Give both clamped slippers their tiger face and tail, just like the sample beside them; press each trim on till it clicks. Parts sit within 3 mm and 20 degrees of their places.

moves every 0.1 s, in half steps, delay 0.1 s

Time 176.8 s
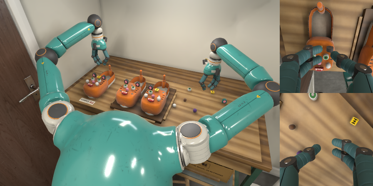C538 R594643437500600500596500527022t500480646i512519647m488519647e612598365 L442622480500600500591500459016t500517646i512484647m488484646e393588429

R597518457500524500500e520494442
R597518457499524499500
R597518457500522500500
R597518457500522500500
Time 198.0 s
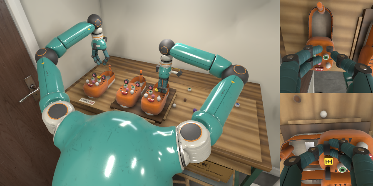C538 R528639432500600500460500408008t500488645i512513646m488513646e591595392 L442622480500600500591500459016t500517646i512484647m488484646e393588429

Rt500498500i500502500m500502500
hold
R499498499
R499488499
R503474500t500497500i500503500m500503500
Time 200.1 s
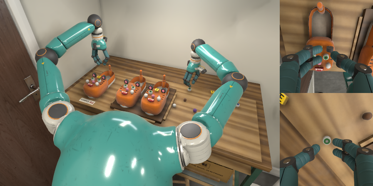C538 R573653464500600500418500443025t500478646i512520647m488520646e594604392 L442622480500600500591500459016t500517646i512484647m488484646e393589429

R500504500
R499522501
R500540503
R501544501e503514500
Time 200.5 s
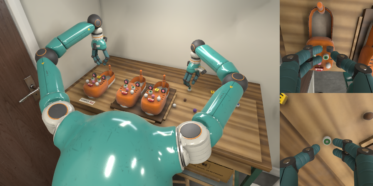C538 R573656464500600500418500443025t500478645i512520647m488520646e594606392 L442622480500600500591500459016t500517646i512484647m488484646e393589429

R500534500t500504500i500496500m500496500
R499520499t500505500i500495500
R500512500t500505500m500496500
Rt500505500i500495500m500495500
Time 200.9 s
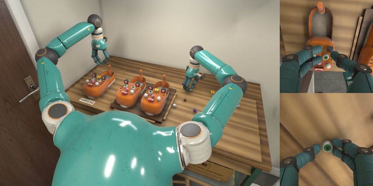C538 R573662464500600500418500443018t500482645i512517647m488518646e594607392 L442622480500600500591500459016t500517646i512484647m488484646e393588429

Rt500505500i500495500
Rt500500499i500499500m500495500
Rt500505498i500496499m500497499
Rt500513494i500490496m500491496
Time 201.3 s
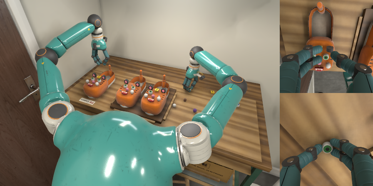C538 R574663464500600500418500443015t500483646i512515647m488515647e594608392 L442622480500600500591500459016t500517646i512484647m488484646e393588429

Rt500522490i500485493m500486493
R499496499t500519491i500486494m500487494
R489476491500492500500i500486494m500486494
R478454483500478500500
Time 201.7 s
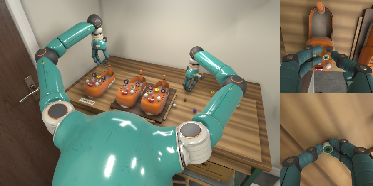C538 R573662464500600500418500442011t500486645i512513646m488514646e595607392 L442622480500600500591500459016t500517646i512484647m488484646e393589429

R457444469500458500500t500518491i500486494m500485494
R439446456500440500500t500519491i500485494
R430450450500430500500e507472485
R429452449500430500500t500520490i500484493m500483493
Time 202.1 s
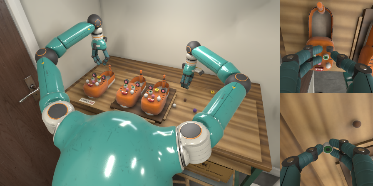C538 R563651456500600500444500417011t500486645i512513646m488514646e596601389 L442622480500600500591500459016t500517646i512484647m488484646e393588429

R429452449500430500500
R429454449499430501500
R429452449499432501500
R429454449500432500500
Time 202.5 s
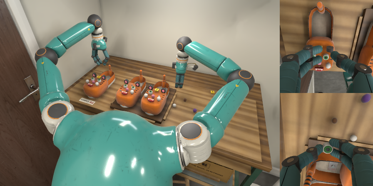C538 R547640445500600500494500400011t500486644i512513646m488514646e595597389 L442622480500600500591500459016t500517646i512484647m488484646e393588429

R429454449500430500500e481476512
R430460450497430500500e476478512
R430478450497432500500e477486516
R432496452499434501500
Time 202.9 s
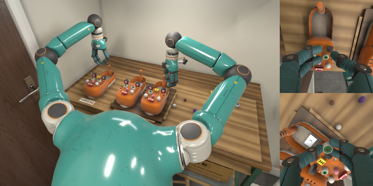C538 R532631433500600500545500411011t500486644i512513646m488514646e590593392 L442622480500600500591500459016t500517646i512484647m488484646e393588429

R441506459500442500500
R455512468500456500500
R475508482499476501500
hold
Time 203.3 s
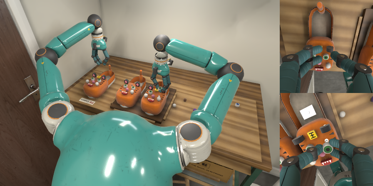C538 R520632424500600500576500434011t500486644i512513646m488514646e587594395 L442622480500600500591500459016t500517646i512484647m488484646e393588429

hold
hold
hold
hold
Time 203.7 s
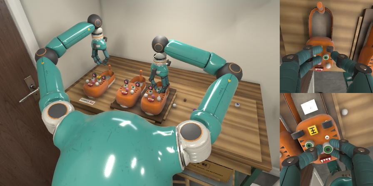C538 R520632424500600500576500435011t500486644i512513646m488514646e587594395 L442622480500600500591500459016t500517646i512484647m488484646e393588429

R506512506
R508522509
R506526506
R501526501
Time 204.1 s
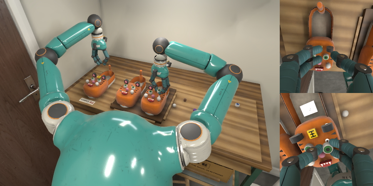C538 R521636425500600500576500435011t500486644i512513646m488514646e588596395 L442622480500600500591500459016t500517646i512484647m488484646e393588429

R500522500
R500516500
R500514500
R500516500
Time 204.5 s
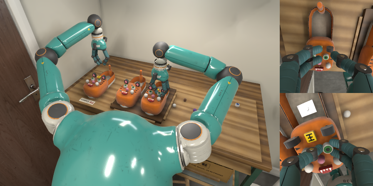C538 R521640425500600500576500435011t500486644i512513646m488514646e588599395 L442622480500600500591500459016t500517646i512484647m488484646e393588429

R500518500e501500499
R500524500e504506499
R500524500
R500520500
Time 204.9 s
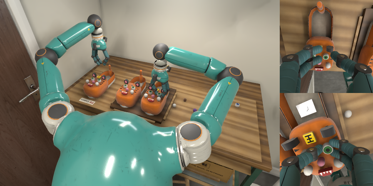C538 R521641425500600500576500435010t500486644i512513645m488514645e589599395 L442622480500600500591500459016t500517646i512484647m488484646e393589429

R501506499
R501494499
R500492500500500500500
hold
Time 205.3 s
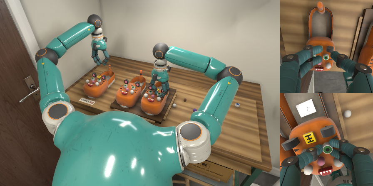C538 R521641425500600499576500435011t500486644i512513646m488514646e588598395 L442622480500600500591500459016t500517646i512484647m488484646e393589429

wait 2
R500498500t500516493i500488496m500488496
R500500500t500506498i500496499m500496499
Rt500499500i500501500m500501500
Rt500498500i500502500m500502500
Rt500497500i500503500m500503500
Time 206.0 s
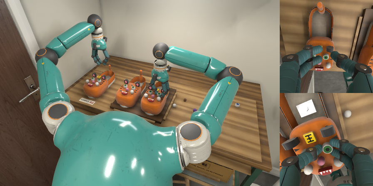C538 R521640425500600500576500435015t500484645i512515646m488516646e588598395 L442622480500600500591500459016t500517646i512484647m488484646e393589429

hold
R500498500
R501488499i500501499
R503476500500502500500
R514462500500516500500i500501500
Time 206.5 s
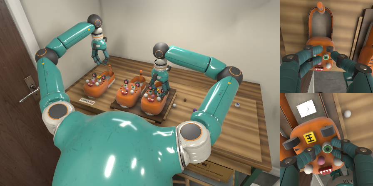C538 R522639425500600500576500435018t500482645i512517646m488518646e588597395 L442622480500600500591500459016t500517646i512484647m488484646e393589429

R527456502500534500500t500499500i500502501m500501500
R541468502500552500500t500498500e523478472
R549488503500562500500e529482467
R555508503500566500500
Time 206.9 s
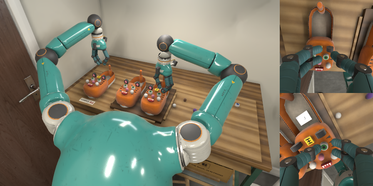C538 R528631426500600500553500415021t500481645i512518646m488518646e593593390 L442622480500600500591500459016t500517646i512484647m488484646e393588429

R555530503500566500500i500501500
R549560503500560500500
R541580502500552500500
R532578502499540499500
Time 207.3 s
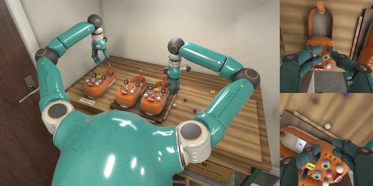C538 R540640427500600500509500400022t500480645i512519646m488519646e601598383 L442622480500600500591500459016t500517646i512484647m488484646e393588429

R524560502500530500500e516518485
R511532500500516500500
R503508500
hold
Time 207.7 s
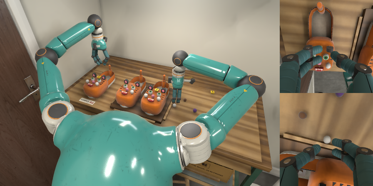C538 R544651427500600500490500400022t500480645i512519646m488519646e603600381 L442622480500600500591500459016t500517646i512484647m488484646e393588429

R500500500500500500500
R500504500
R501522501
R501540501
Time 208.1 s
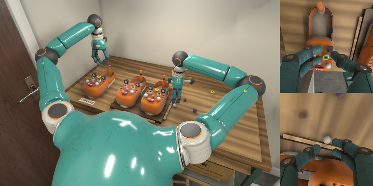C538 R544653427500600500490500400022t500480645i512519646m488519646e603601381 L442622480500600500591500459016t500517646i512484647m488484646e393588429

R501542501
R500534500t500503500i500496500m500496500
R500522500t500504500i500495500
R500512500m500495500
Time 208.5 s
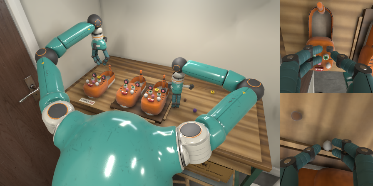C538 R544660427500600500490500400018t500482645i512517647m488517646e604605381 L442622480500600500591500459016t500517646i512484647m488484646e393588429

Rt500504500i500495500m500495500
R500502500t500504500i500495500m500495500
Rt500499500i500495500m500495500
Rt500501499i500499499m500499499
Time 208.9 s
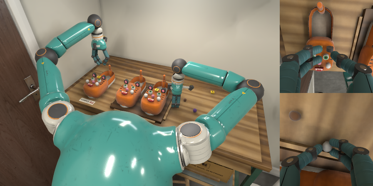C538 R544661427500600500490500400012t500484646i512513647m488513647e604605381 L442622480500600500591500459016t500517646i512484647m488484646e393588429

Rt500505498i500497498m500497498
Rt500511497i500496498m500496498
Rt500511496i500494498m500494498
Rt500509497
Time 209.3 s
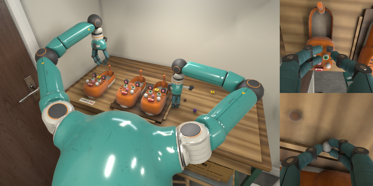C538 R544661427500600500490500400009t500486645i512513646m488512646e604605381 L442622480500600500591500459016t500517646i512484647m488484646e393588429

R500494500i500492498m500492498
R497468500i500492497
R493438501500498500500m500493497
R484414501500496500500e483460511
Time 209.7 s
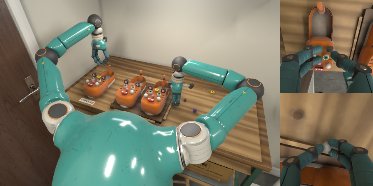C538 R543654427500600500491500400008t500486645i512511646m488511646e603602382 L442622480500600500591500459016t500517646i512484647m488484646e393588429

R474398502500496500500e476452518
R464394506500494500500e466450522
R455402507500490500500e457452530
R433430511500486500500e445462541
